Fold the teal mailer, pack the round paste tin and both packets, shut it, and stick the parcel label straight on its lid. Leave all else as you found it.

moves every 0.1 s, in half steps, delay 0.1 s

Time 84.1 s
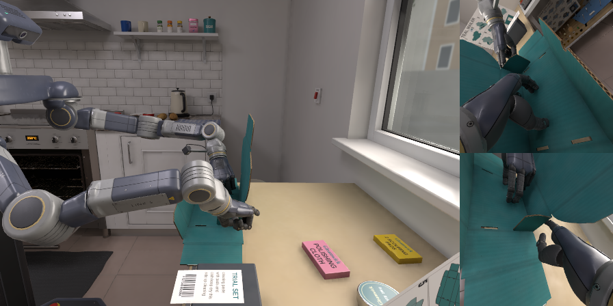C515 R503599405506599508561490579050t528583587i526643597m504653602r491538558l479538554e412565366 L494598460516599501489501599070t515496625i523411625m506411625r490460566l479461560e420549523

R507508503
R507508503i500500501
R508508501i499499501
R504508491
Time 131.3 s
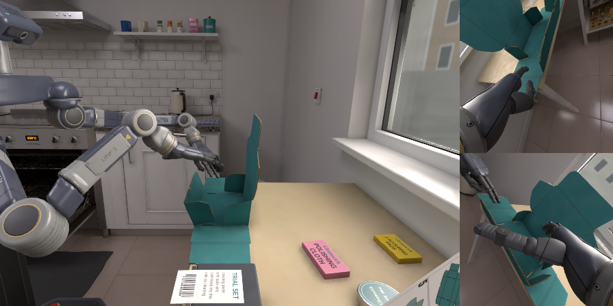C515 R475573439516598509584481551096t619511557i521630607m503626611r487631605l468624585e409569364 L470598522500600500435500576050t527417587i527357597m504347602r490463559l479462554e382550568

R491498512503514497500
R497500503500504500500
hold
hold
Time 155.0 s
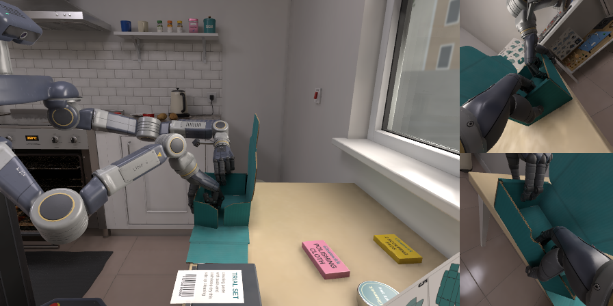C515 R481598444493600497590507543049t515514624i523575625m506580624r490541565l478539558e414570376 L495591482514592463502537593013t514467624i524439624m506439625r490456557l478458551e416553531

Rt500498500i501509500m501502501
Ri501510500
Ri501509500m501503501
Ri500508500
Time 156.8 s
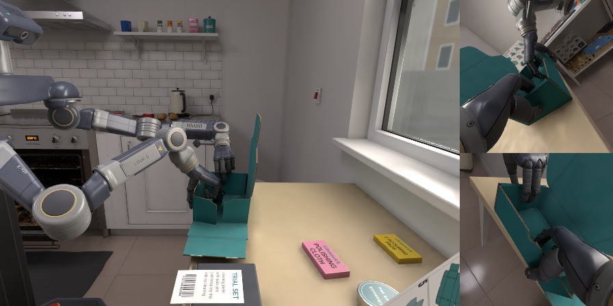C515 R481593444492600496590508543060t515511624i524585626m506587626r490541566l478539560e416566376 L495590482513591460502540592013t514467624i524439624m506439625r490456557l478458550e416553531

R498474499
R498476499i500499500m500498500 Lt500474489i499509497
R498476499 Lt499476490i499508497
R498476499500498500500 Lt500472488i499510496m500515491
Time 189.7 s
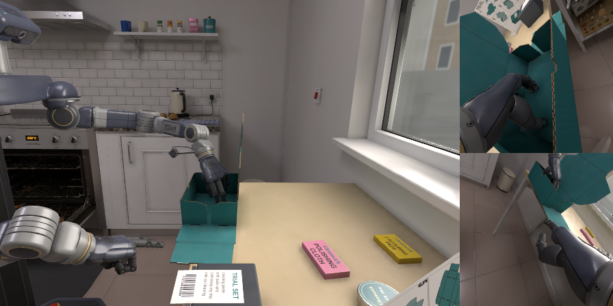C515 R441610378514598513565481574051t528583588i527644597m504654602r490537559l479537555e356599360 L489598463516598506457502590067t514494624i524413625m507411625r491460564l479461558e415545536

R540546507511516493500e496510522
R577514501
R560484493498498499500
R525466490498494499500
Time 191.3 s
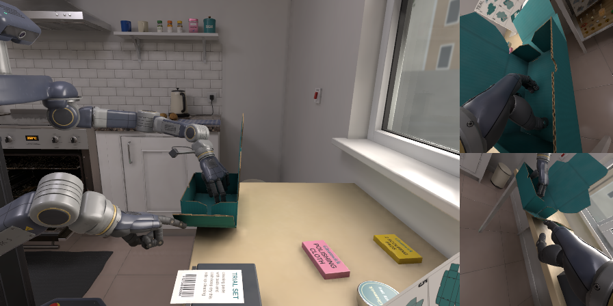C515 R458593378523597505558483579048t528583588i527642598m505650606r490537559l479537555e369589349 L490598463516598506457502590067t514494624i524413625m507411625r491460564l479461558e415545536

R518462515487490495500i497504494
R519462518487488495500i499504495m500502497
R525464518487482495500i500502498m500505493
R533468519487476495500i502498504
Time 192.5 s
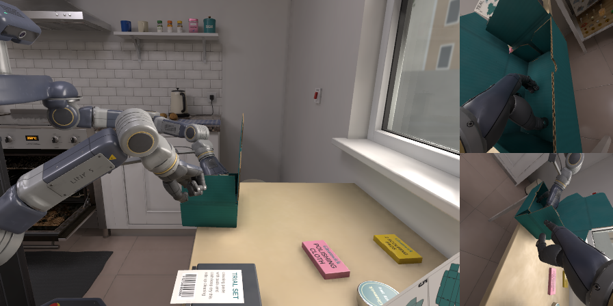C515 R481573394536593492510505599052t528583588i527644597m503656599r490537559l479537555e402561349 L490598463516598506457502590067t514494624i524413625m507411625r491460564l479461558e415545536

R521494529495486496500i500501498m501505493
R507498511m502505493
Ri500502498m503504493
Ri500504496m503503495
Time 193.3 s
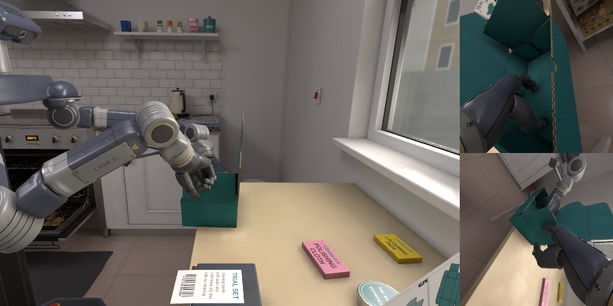C515 R484571401537593494504505600049t521551616i523615620m505616623r489538595l480536584e406558352 L490598463516598506457502590067t514494624i524413625m507411625r491460564l479461558e415545536

R501484549509500499500i499480502m500487501
R501484549509500499500i500486500m500487500r500507502
R501484549509500499500i500488500m500488500
R501486549508500501500i500488500m500488500e511496515
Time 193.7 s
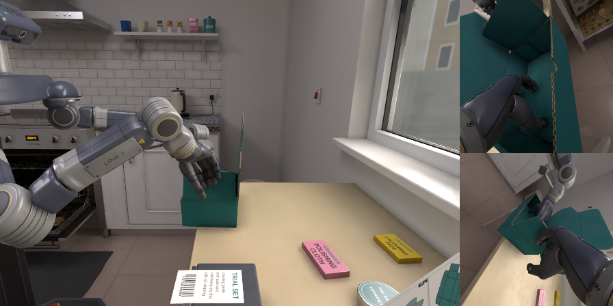C515 R485568413538593501504497600047t515521625i521582625m504584625r488573621l472576609e409559357 L490598463516598506457502590067t514494624i524413625m507411625r491460564l479461558e415545536

R499488549510500502500i500495500m500489500
R500496547511500506500i500495500m500495500
R499506542509498510500t500501500i500499500m500501500
R501518537508498512500t500505499i500497500m500502500
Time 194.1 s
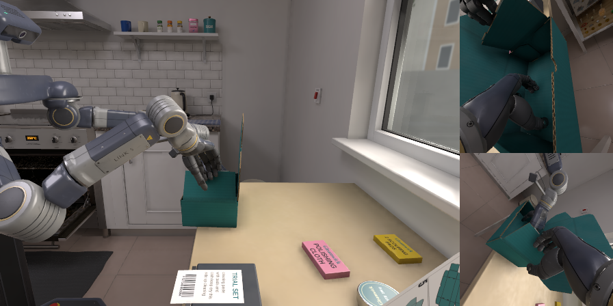C515 R485567422535593507504491599039t515521625i521575625m504573625r488574621l472576609e411558359 L490598463516598506457502590067t514494624i524413625m507411625r491460564l479461558e415545536

R501526530510498512500t500499500i500499500m500500501
R503534520515498512500t500498500i500499500
R503542510515498510500
R500544504514498509500i501502501
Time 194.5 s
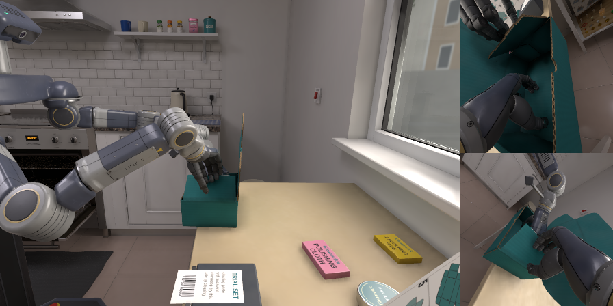C515 R485573428525595518504480598037t515521624i521572625m504574626r488574621l472576609e412563364 L490598463516598506457502590067t514494624i524412625m507411625r491460564l479461558e415545536

R502540501510498508500
R503534499500498506500
R501532496490500505500
R500528496485500505500e507486498
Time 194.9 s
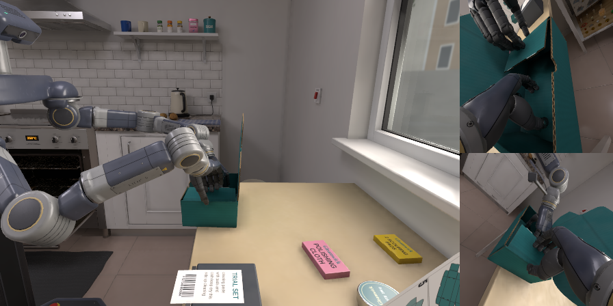C515 R485580428521596521503478597039t515520624i521576626m504574626r488574621l472576609e412566366 L490598463516598506457502590067t514494624i524412625m507411625r491460564l479461558e415545536

R500526494485500505500i500498499e508486501
R499528497486500503500i500497499e505494504
R497534503489500500500
R494538504489500500500i500497500
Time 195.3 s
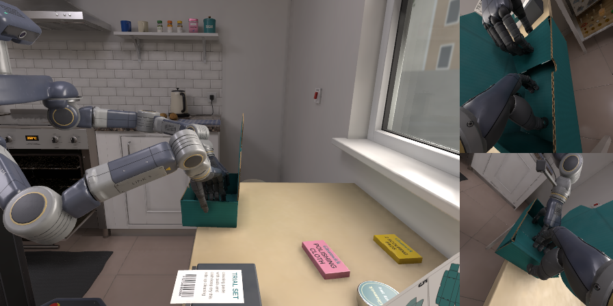C515 R485587427518598511504488599039t515520624i521574625m504574626r488574621l472576609e413564366 L490598463516598506457502590067t514494624i524412625m507411625r491460564l479461558e415545536

R494540504489500500500
R496540505489498500500
R497538503491498501500
R497524501494500500500
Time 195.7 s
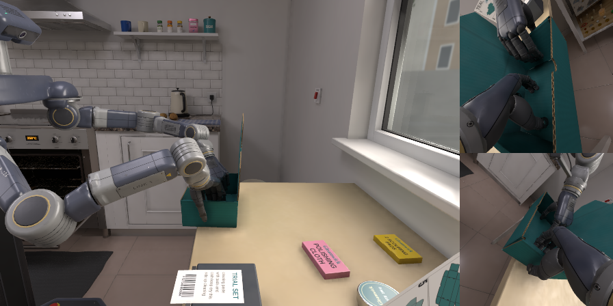C515 R484594428517598505504495600038t515520624i521573625m504574626r488574621l472576609e412566367 L490598463516598506457502590067t514494624i524412625m507411625r491460564l479461558e415545536

hold
hold
R501502496502500501500t500505500m500495500r500496500l500496500
R505502493506500502500i500499500m500494500l500495500
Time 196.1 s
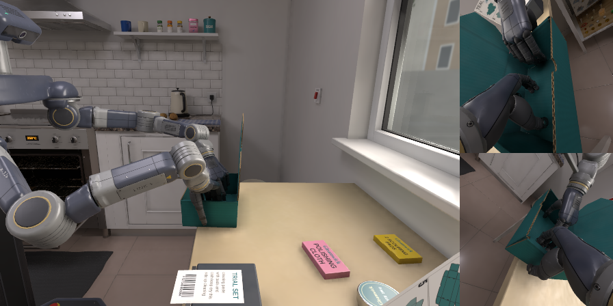C515 R484596428518598503504496600038t515520624i521573625m504573626r488573621l472576609e412567367 L490598463516598506457502590067t514494624i524412625m507411625r491460564l479461558e415545536

R505502491506500502500t500505500m500497500r500495500
R505502491506500502500t500505500m500500499r500496500l500495500
R505502493506500500500t500504500r500496500l500495500
R505502493506500500500t500505500r500501500l501495500
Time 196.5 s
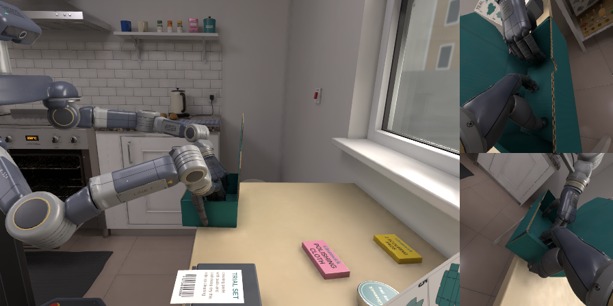C515 R485596427516598508503492600030t515527625i521573625m504572626r488569622l472569609e412567367 L490598463516598506457502590067t514494624i524412625m507411625r491460564l479461558e415545536

R505502491506500502500t500505500r500501500l501494500
R505502491l500494500
R505500491504502501500t500505500l500499500
R506502489506502502500t500507498i500495499m500498499r500499500l500503499
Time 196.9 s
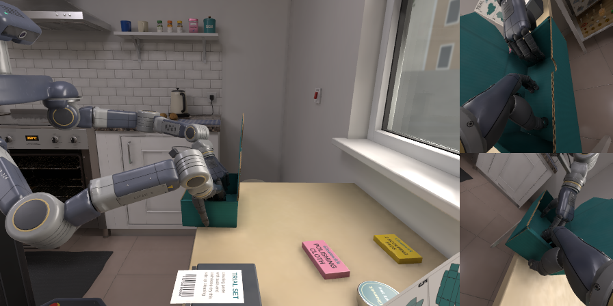C515 R485597426515598511503488599026t515531625i521573626m504572625r488570622l473565610e412568368 L490598463516598506457502590067t514494624i524412625m507411625r491460564l479461558e415545536

Rt502521492i499487497m500493498r500496499
Rt504533484i499479494m500488496r500494498l499500499
Rt504534482i499478493m500487496r500493498l499496500
Ri499478493
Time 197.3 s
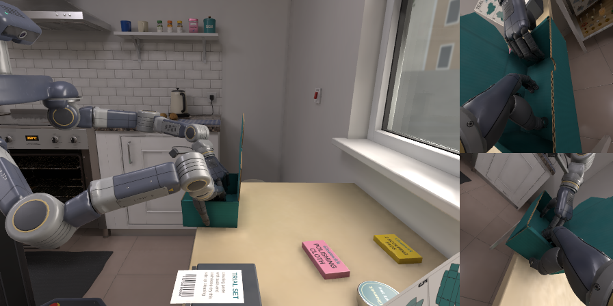C515 R486597425515598513503486599019t516536623i521570625m504570625r487570621l473568609e411568368 L490598463516598506457501590067t514493624i524411625m507411625r491460564l479461558e415545536

Rt504533483i499480494l500496500
Rr500495499
Rl500496499
Ri500487496m500494499r500498500l500495499
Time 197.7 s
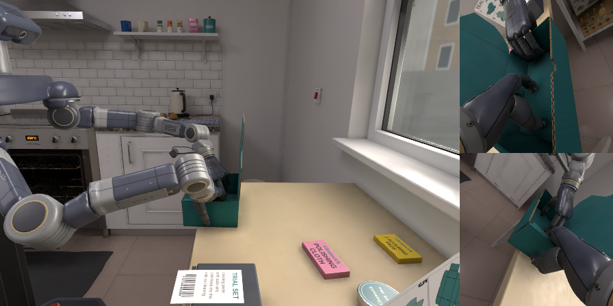C515 R486598423514598513504486599004t516543621i520562623m504563623r487564620l473565609e411568367 L490598463517598506457502590068t514495624i523412625m507411625r491460564l479461558e415545536

Rt503526486r500498500l500494499
Rr500497500
R500496506494500500500t503528485i499486495m500494498
R500498506487500500500r501497499l501494499
R500498506485502499500r501496499
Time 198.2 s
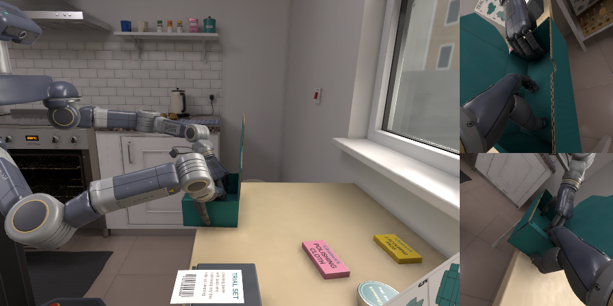C515 R486597424514598511504488599004t516543622i521561623m504562623r487563621l472563609e412568367 L490598463517598506457502590068t514494624i523412625m507411625r491460564l479461558e415545537

R500500506485502501500l501496499
R500502504485500501500
R500504504483500500500
R500506504483502500500l500497500
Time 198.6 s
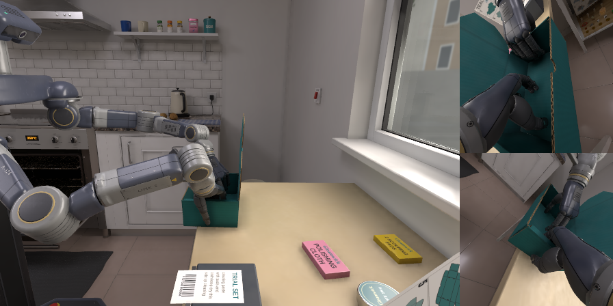C515 R486597424514599500503500600004t516543622i520561623m504562623r488562620l473561608e414565369 L490598463517598506457502590067t514494624i523412625m507411625r491460564l479461558e415545537

R499506504485502501500
R499506502489500500500
Rm500495499r500497499l500501500
hold
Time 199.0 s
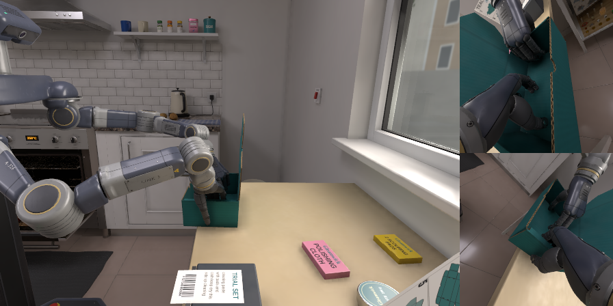C515 R486597424514598490504510599004t516543622i520561623m504562623r488561620l472560609e416562370 L490598464517598506457502590067t514494624i523412625m507411625r491460564l479461558e415545536

hold
Ri500486495r500497499l500502500
L497508503
L497494503
Rr500496499l500499500 L497474503
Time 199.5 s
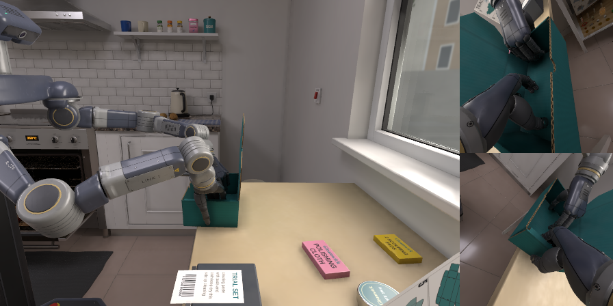C515 R486597424514598490504510599004t516543622i521561623m504562623r488561620l472563609e415562370 L489598464516598507457501590068t515494624i523411625m507411625r491460564l479461558e415544537

R499504502 L500448500t500502500i501500500r500500502l500500501
L498436499500498500500
R497502501 L498434499497496501500t500501500i500499500
Re503492499 L497436501493488502500e497468507
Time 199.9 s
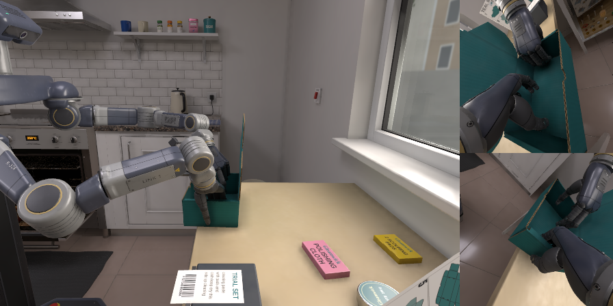C515 R486597424514598490504510599004t516542622i521561623m504562623r487561620l472562609e416562370 L490588464516598507456500590069t515496624i524411625m507411625r491460566l479461559e415540537

L494436500487478501500e492470516
Rt502529485i500485495m501494499r501495498l500499500 L484442498480472501500e486474525
L470450495480470503500e479476533
L458458493480470503500e477474534
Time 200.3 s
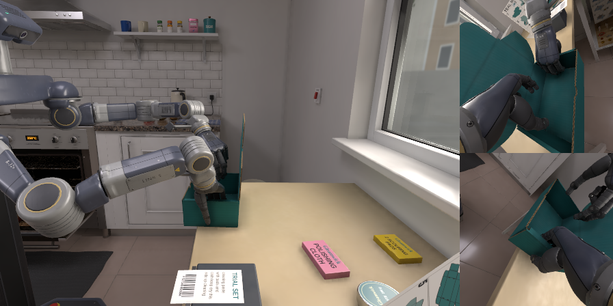C515 R486597424514598490504510599004t516542622i521561624m504561624r488561620l473561609e415561369 L486574463514599497439510578070t515496624i524411625m507411625r491460566l479461559e412532543

R498502499 L448464489480470503500
L457476490484476503500
L479488494
L494498498
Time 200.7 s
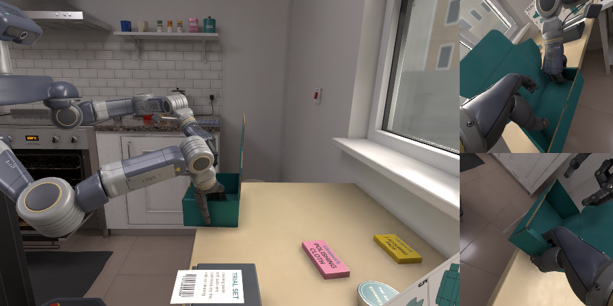C515 R486597424514598490504510599004t516542623i521561624m505561624r488561620l473561609e416561369 L478568461513598489427517566070t515496624i524411625m507411625r491460566l479461559e408528548

hold
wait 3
L500500500
L502500501
hold
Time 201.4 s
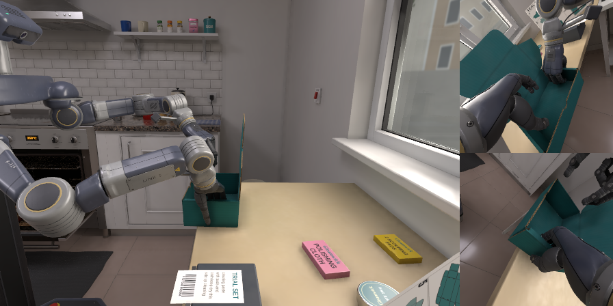C515 R486597424514598490504510599004t516542623i521561624m505561624r488561620l473561609e416561369 L478568461513599489427517566070t515496624i524411625m507411625r491460566l479461559e408528548

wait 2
Lt500501500i500499500m500499500
Lt500504501i499495501m499497501r499501505l500501501
Lt500510500i498493501m499491501r499499525l501503515
Lt500513499i498488499m498486500r497474550l499491538
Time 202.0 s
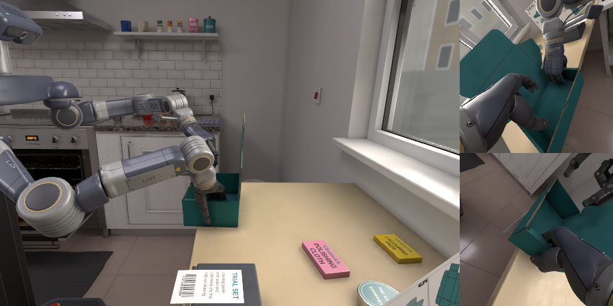C515 R486597424514598490504510599004t516542623i521561624m505561624r488561620l473561609e416561369 L479568461513599489427517566079t515500625i523405626m506407626r490462575l479463563e408528548

Rt501529485r500494497 Lt500512498i498492499m498486499r497446549l495459546
Li499492498r498437527l492433525
Ll492446504
Lm500499500r501483498l498476494
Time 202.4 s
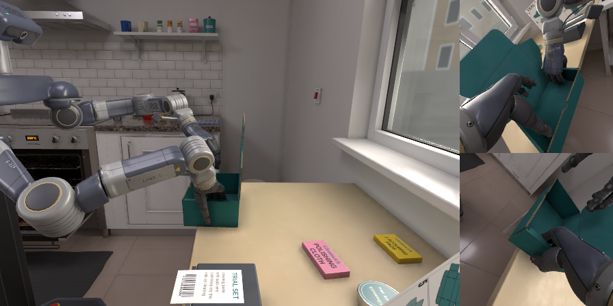C515 R486597424514598490504510599004t516542623i521561624m505561624r487561620l473561609e416561369 L479568461513599489427517566096t515512623i521395624m504394625r487399623l472402606e408528548

Lr500494498l500493496
B504503500
B513510500
B525518500
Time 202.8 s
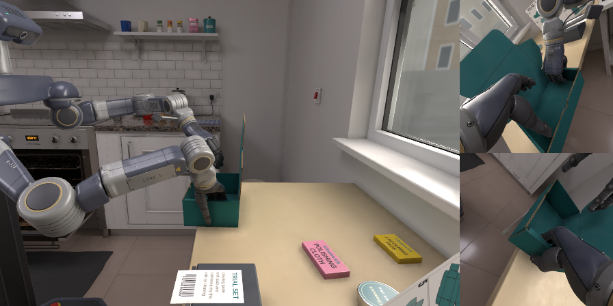C515 R488597425514598490504510599004t516542623i521561624m505561624r487561620l473561609e418561371 L480568462513599489427517566096t515512623i521394624m504393625r487393621l472399604e410528550

B534524500
B535525501
B529520501
R493502497 B516511500
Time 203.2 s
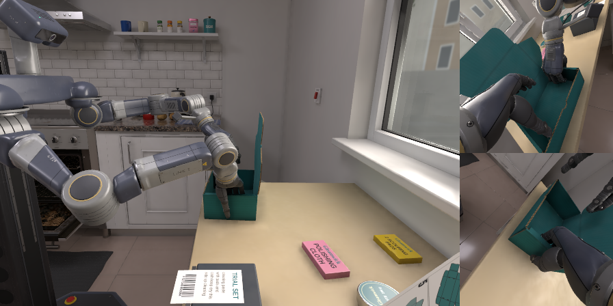C515 R502597436514599489503510599004t516542623i521561624m505561624r487560619l473561609e429561380 L495569473513599489427517566096t515512623i521394624m504393625r487393621l472399604e421528558

hold
hold
hold
hold
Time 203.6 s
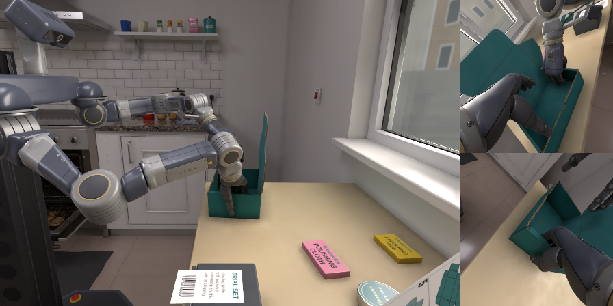C515 R503597436514598490504510599004t516543623i521561624m505561624r487560619l473561609e433561382 L495568474513598489427517566096t515512623i521394624m504393625r487393621l472399604e425528561

hold
hold
hold
R498498499t500527485i499486495
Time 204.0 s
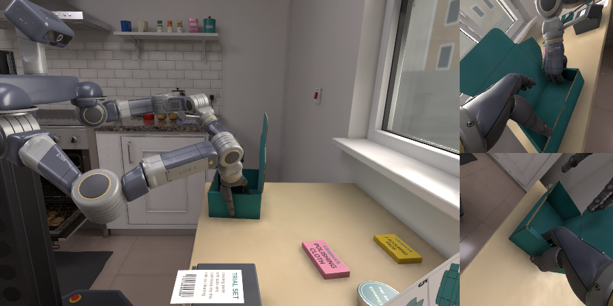C515 R503597437514598489504510599004t516543623i521561624m505561624r487560619l473561609e433561382 L496568474513599489427517566096t515512623i521394624m504393625r487393621l472399604e425528561

Rt499514494i499493498m500497499r500498499
Rt500499500i501500500m500500499r500501500
Rt500498500i500502500m500502500r500502500l500502500
Rt500498500i500503500m500503500r500503500l500503500
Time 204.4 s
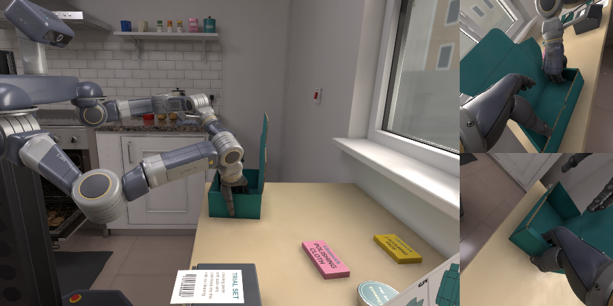C515 R504597437514598489504510599006t516541624i522562624m505562624r487561619l473561609e433561382 L496568474513599489427517566096t515512623i521394624m504393625r487393621l472399604e425528561

Rt500497500i500504500m500504501r500504500l500505500
Rt499486500i500510500m500509500r500509501l500510500
Rt499479501i500516501m500515501r500514502l500513501
Ri500512501m500511501r500512502l500512500
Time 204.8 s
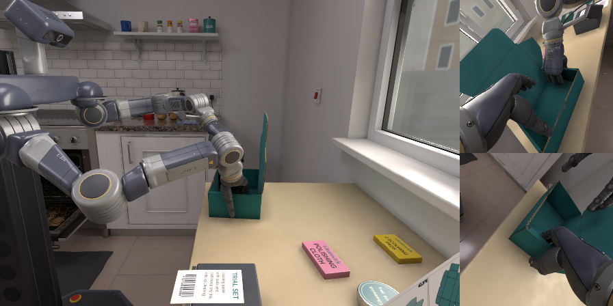C515 R504597437514598489504510599023t516532624i521570624m505569624r487568620l473569609e433561382 L496568474513599489427517566096t515512623i521394624m504393625r487393621l472399604e425528561

Ri500504501m500505501r500506501
Rt500496500i500498500l500503500
Rt500498500
Rr500501500l500501500
hold
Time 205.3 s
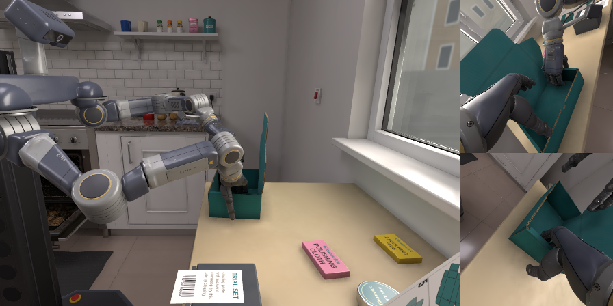C515 R504597437514598489504510599045t515517624i521577625m505577625r487577621l473579609e433561382 L496568474513599489427517566096t515512623i521394624m504393625r487393621l472399604e425528561

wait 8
R496496499
R494496498
hold
hold
